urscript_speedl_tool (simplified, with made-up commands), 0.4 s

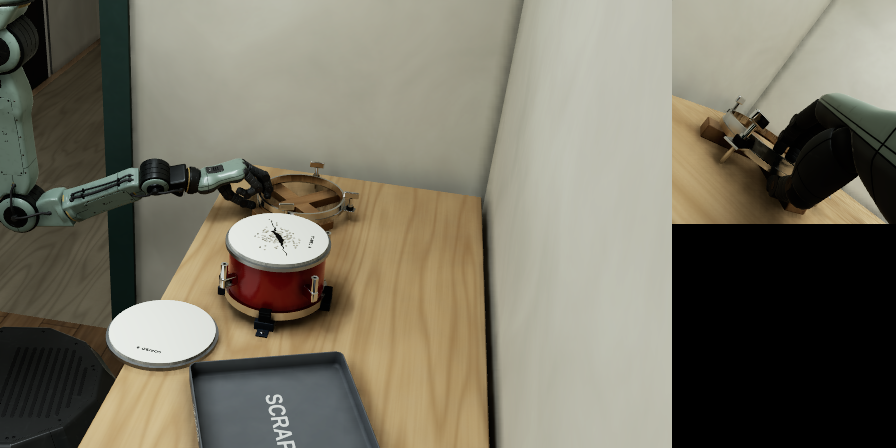R -102 1008 1904, 69 71 18, 68 -71 18, 27, tips 20 33 149, 30 79 150, 8 80 150, -14 48 79. Base. Camera 1848, 5 49 87, 100 -9 0

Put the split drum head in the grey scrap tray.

speedl(in_tool([-0.003, 0.001, -0.039, 0.00, -0.01, 0.01]), a=5)
rq_move(195)
set_thumb([0.000, 0.000, 0.000])
set_index([0.000, 0.000, 0.000])
set_middle([0.000, 0.000, 0.000])
set_ring([0.000, 0.000, 0.000])
set_base([0.000, 0.000, 0.000])
